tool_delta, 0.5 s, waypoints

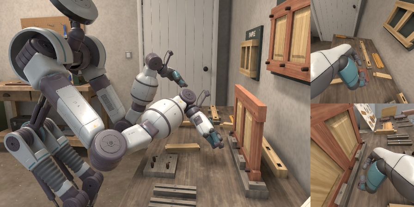R 278 393 926, 66 75 3, -15 17 -98, 11, tips 24 36 133, 26 81 135, 9 54 92. L 180 208 1337, 69 67 -26, -19 -18 -97, 12, tips 24 -35 133, 26 -81 136, 9 -54 93. Base. Camera 466, -1 22 98, 100 2 0

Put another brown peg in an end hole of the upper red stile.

R437564428491432502499t500500500i500500500m500500499 L500500500500500500499t501500500i500500501m500500499 B500500500
